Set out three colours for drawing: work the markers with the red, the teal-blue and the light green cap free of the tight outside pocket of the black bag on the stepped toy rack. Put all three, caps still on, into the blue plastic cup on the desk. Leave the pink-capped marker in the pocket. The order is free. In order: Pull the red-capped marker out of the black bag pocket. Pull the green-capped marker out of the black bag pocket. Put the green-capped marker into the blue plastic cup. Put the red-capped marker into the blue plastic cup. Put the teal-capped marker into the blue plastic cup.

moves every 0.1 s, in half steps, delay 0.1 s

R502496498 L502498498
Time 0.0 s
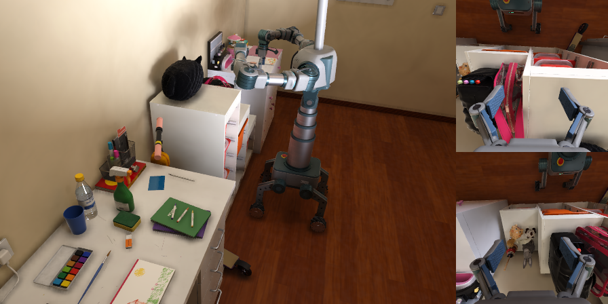C535 R562710804500600500473499404096e620667858 L520704713500600501474501404096e529660634

B497498500
B488494500
L504496498 B475487500
B464481499
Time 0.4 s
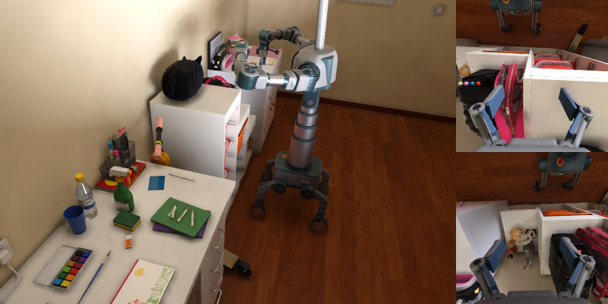C535 R565710804501600500473500404096e623667859 L523705713501600501474501404096e531660635

B455476499
B449473499
B445472500
B445472500
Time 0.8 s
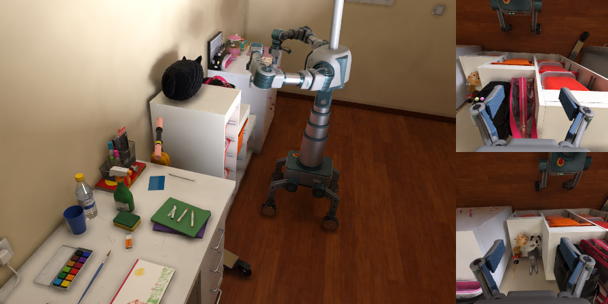C535 R588710810500600500472500404096e644667863 L546704719500600501473501404096e551660640

B447474499
B453477499
B461481499
B471485499
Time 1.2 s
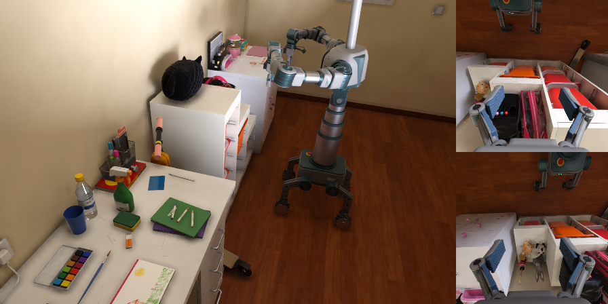C535 R613710815500600499472499404096e668667868 L571704724500600500473500404096e575660644

B483491500
hold
hold
R496498494
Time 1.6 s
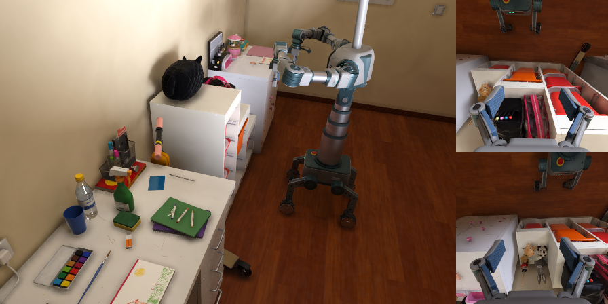C535 R620710816500600499472499404096e677667870 L577704726500600500473500404096e585660646

hold
hold
hold
hold
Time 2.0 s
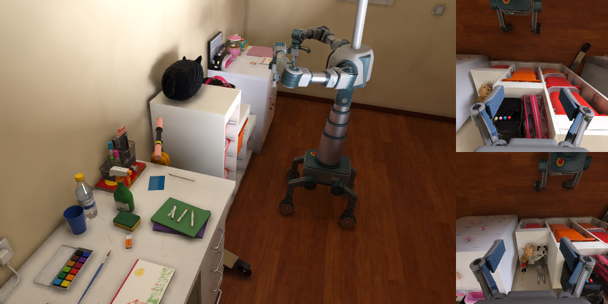C535 R619710815500600500472500404096e677667870 L577704725500600501473501404096e584660646

hold
hold
hold
R502500498 L502500498
R500510498e492530499 L500510498e494532506
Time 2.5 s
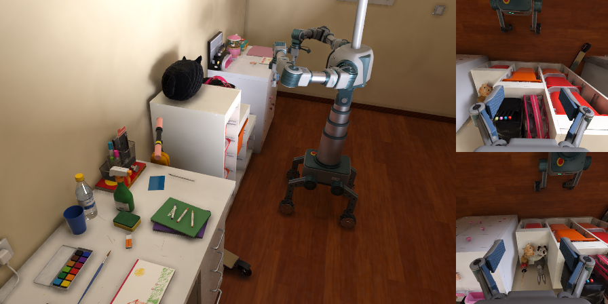C535 R619710816500600499472499404096e677667870 L577704725500600501473501404096e584660646

R500524498e486558501 L500526498e489562507
R500540498500500498500e484576501 L500542498500500498500e485580509
R500550498e484582501 L500552498e485586509
R500556498e486584501 L500558498e487586507
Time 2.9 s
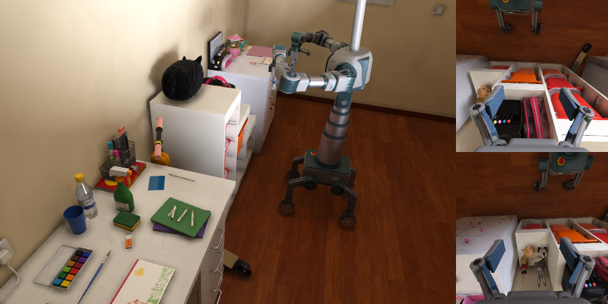C535 R619716816500600499472499404096e676678870 L577710725501600501473501404096e583671647

R502552498e488576501 L502552498e487578507
R502546498e488568501 L502544498e487570507
R502542498e486566501 L502542498e487566507
R502540496e484566501 L502542498e487566509
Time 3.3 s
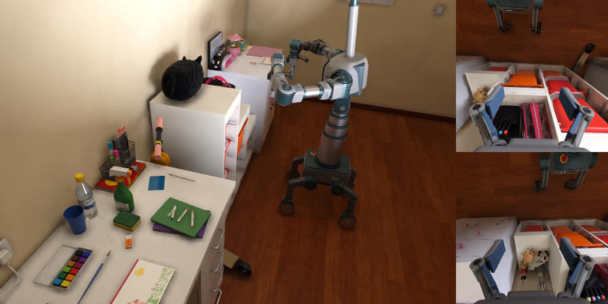C535 R619728816501600499472499404096e674694871 L577722725501600501473501404096e580688648

R500538498e484564501 L502538498e487566509
R502538498e484566499 L502538498e487566509
R502532498e482564499 L502532498e487562509
R502518498e478556498 L502518496e485552511
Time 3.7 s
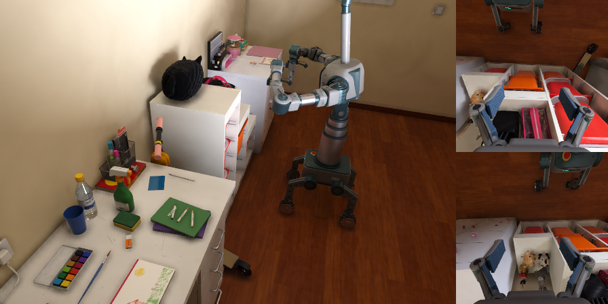C535 R619737816501600499472499404096e671708871 L577731725501600501473501404096e577702649

R502504498502500502500e482538497 L502502498500500502500e491532509
L502496498
hold
R504498496
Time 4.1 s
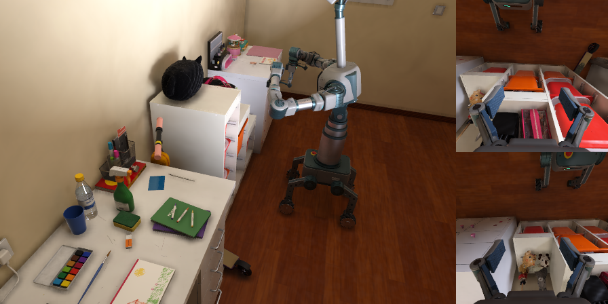C535 R619739816500600500472500404096e669715871 L576733725500600501473501404096e575709651

hold
R498498498498502498460 L500500498502500498460
R493500489488506495460e500498500 L500500500511496493460e505500482
R485502481477510492460e504494502 L500500502517492485460e511494467
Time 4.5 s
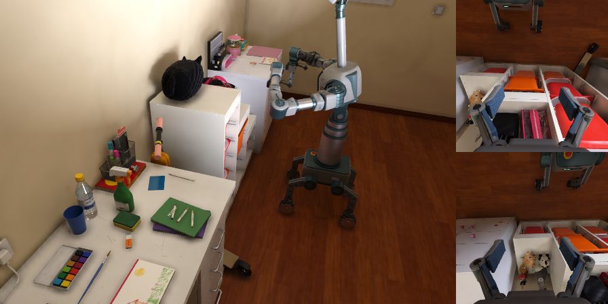C535 R619739816500600499472499404093e669716871 L577734725500600501473501404092e576709651

R480502478471514492460e504500502 L498500502523492482460e515494457
R476500478467516491460 L496500502528490480461
R474498478465520491479 L496498502530488478500
R472496476463522489500 L494496504530488476500
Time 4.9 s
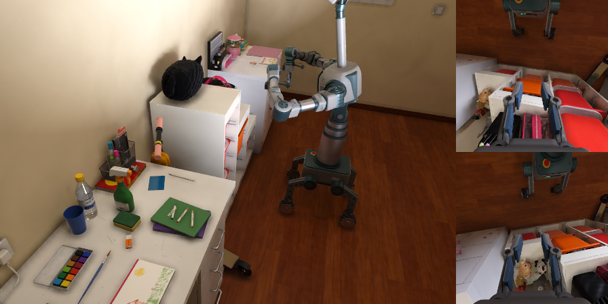C535 R615740812505597478462482409028e670715871 L576734726512598517481519404027e579709642

R468496475461524489500 L492496503532486476500
R464498477459526489500 L492496503532486474500
R462498477457528489500 L492496505534484473500
R460498477455528488500 L489496507536484471500
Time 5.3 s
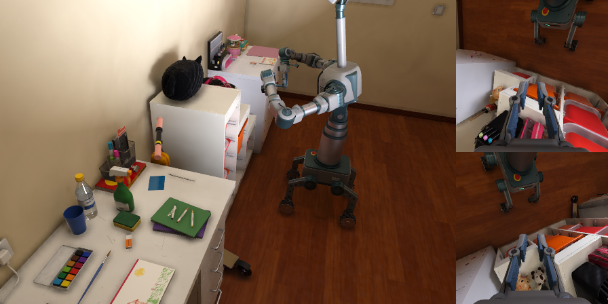C535 R607740807507586450445462426020e670719871 L574734727526588541495543410020e584715634

R460500475453530486500 L489498507537484469500
R458502475453532486500 L489500509537484467500e526534476
R456502474453534486500 L489502513537482465500
R456500474453536484500 L487502515537480465500
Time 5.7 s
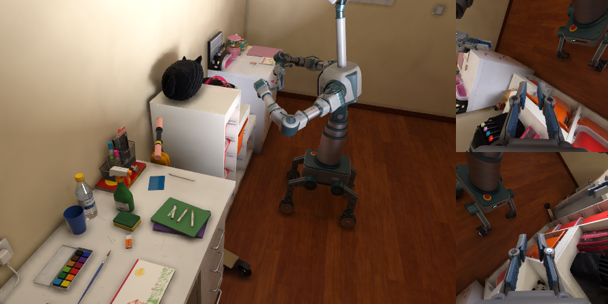C535 R598741802501564423427448456020e672725869 L571734729538566565518564425020e590722628

R454502472451538484500 L485504517535478465500
R450502470453540484500 L481504517535474465500
R448498472455540484500e507538487 L478502518533472464500
R444496472455542482500e505536484 L474502520531472464500
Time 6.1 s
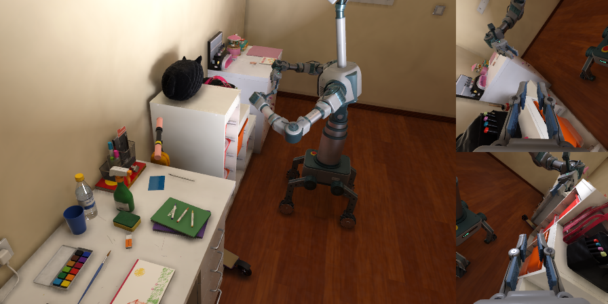C535 R587741797483534407414449497020e674734867 L567735733538535585547572449020e595731625

R442498473459546481500e503538482 L470502522527470466500
R440498475464546479500e501536482 L466502521522468470500
R442498477468546479500 L464502523518466471500
R441498479470544478500 L464502525512466473500
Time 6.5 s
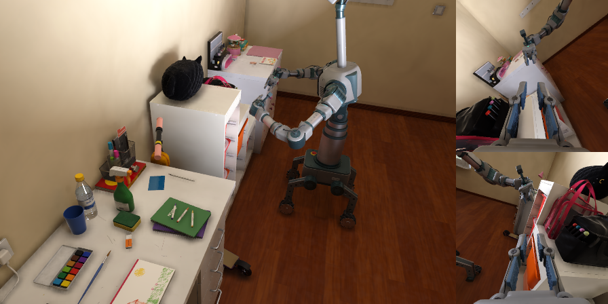C535 R574742792456510411414468539020e675741864 L560736737524509597573565476020e600740625

R443502480474542478500 L464502529508466475500
R447502480480540478500 L461502531504468474500
R451502480484536479500 L463506531500468476500
R453500480483534481500 L463506531498468480500
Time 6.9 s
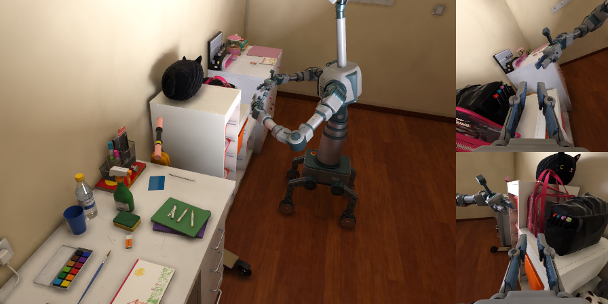C535 R561743788432504427427492568020e671742862 L552737743500500600587549500020e602744627

R455500484485532485500 L463510533495468482500
R455500490489530489500 L461512535493468481500
R454500494491528491500 L461512533491468483500
R456500499492528495500 L462512529491468485500
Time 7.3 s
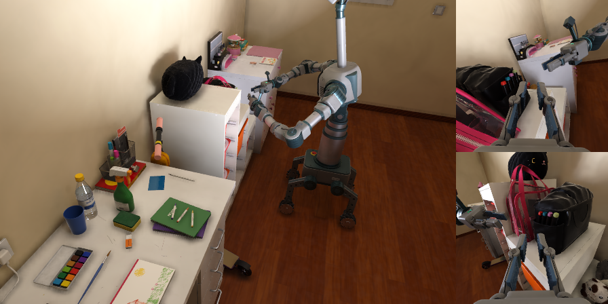C535 R551744785417505445445509583020e658727865 L543740751477504597591535520020e596738629

R456498501492526499500 L460512525493466487500e439398535
R458496501492526503500 L458512523495466490500e448422546
R462496501492524505500 L460512519495468490500
R464496503491522507500 L463506517499468492500
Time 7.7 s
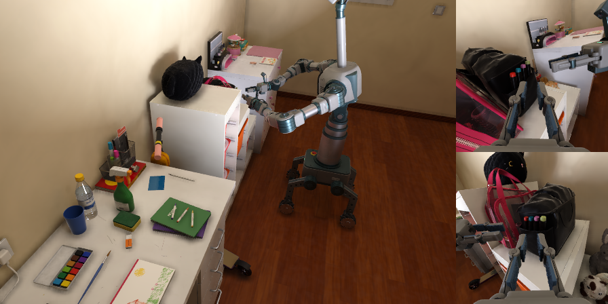C535 R541744785408503462462515591020e648725860 L534743757455510589587527541020e584719635

R468494503491522509500 L467502517500468494500
R472496502491520509500 L471500516502470496500
R476494502491518511500 L475494512504472498500
R482494501491516509500 L481492509504476498500
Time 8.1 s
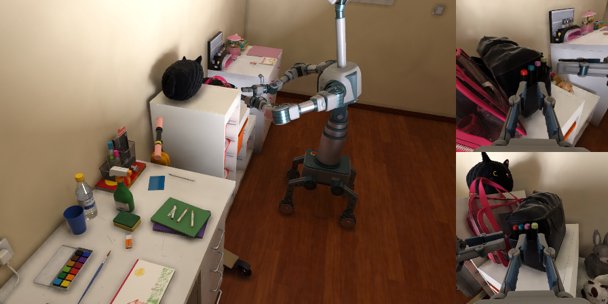C535 R533744786403495477476519595020e642732854 L526745760436513576577523560020e578714645

R490496499496510506500 L490494505502486498500
hold
hold
hold
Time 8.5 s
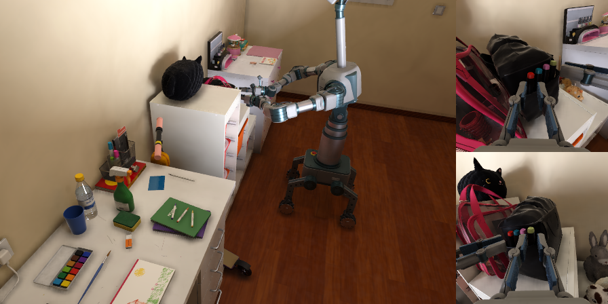C535 R530744786402490484482522596020e640735850 L523745762428512569570521569020e577714649

hold
R502496500
R504494500 L504492500
R504492500
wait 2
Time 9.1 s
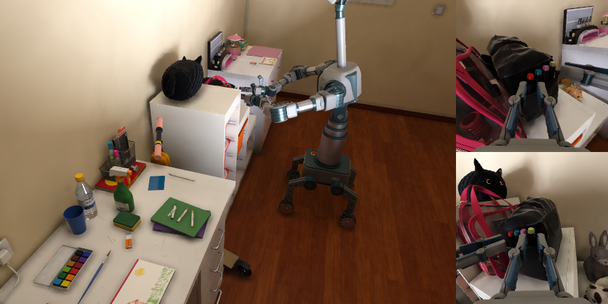C535 R530744786402490484482522596020e640735851 L523744762428512569570521569020e577714649

hold
R494494496 L496492502502500502500
R489490493500498502500 L490488505
R484490495 L487492509
R482494497 L487496513
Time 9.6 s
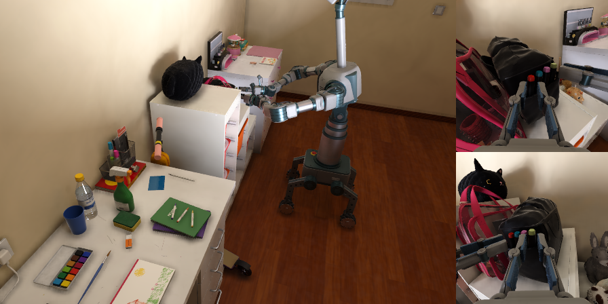C535 R529743786402490484482522596020e639735850 L522743762428511569569521569020e576714650

R484494497 L491498511
R490494497 L493498508
R494496500 L496498506
R496496498 L498496506
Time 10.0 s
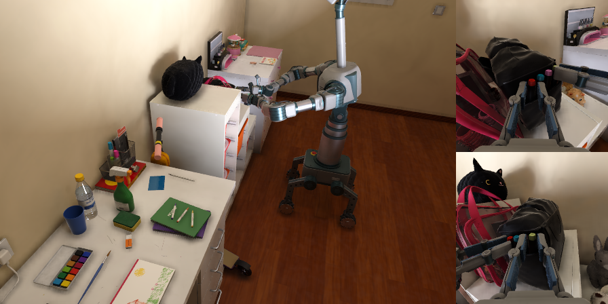C535 R525742785402489483481522596020e637735848 L519743764428511569569521569020e576715653

R498496498 L498496502
L500496500
hold
R502498500500500500490 L502496500500500500490
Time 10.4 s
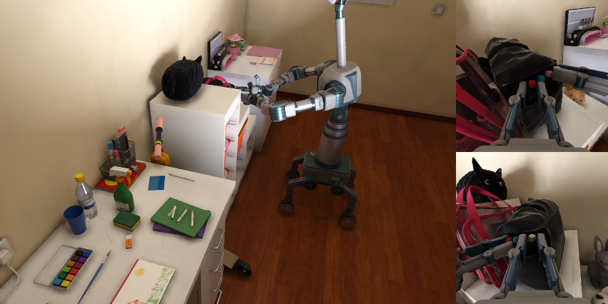C535 R524742785402489483481522596020e636735848 L518743765428511569569521569020e575715653

hold
hold
hold
hold
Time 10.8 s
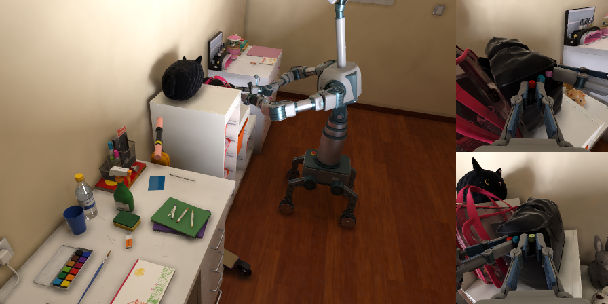C535 R524742785402489483481522596014e636735848 L518743765428511569569521569014e575715653

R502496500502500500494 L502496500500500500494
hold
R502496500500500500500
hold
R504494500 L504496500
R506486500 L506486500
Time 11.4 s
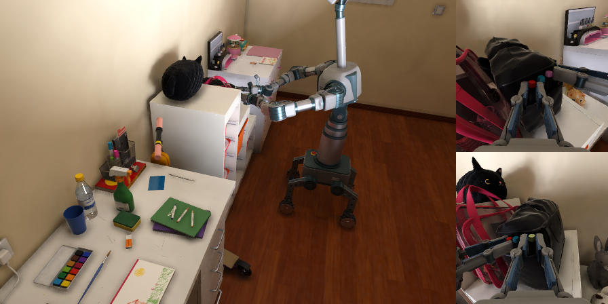C535 R524742785402489483481521596014e636735848 L518743765428511569569521569014e575714653

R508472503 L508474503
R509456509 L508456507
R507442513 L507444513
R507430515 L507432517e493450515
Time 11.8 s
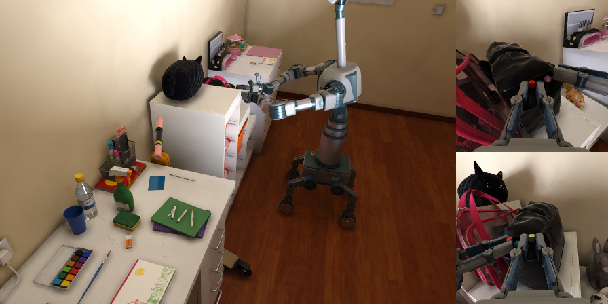C535 R525738786402490484482521596015e637732850 L519739766428511569569520569015e575711653

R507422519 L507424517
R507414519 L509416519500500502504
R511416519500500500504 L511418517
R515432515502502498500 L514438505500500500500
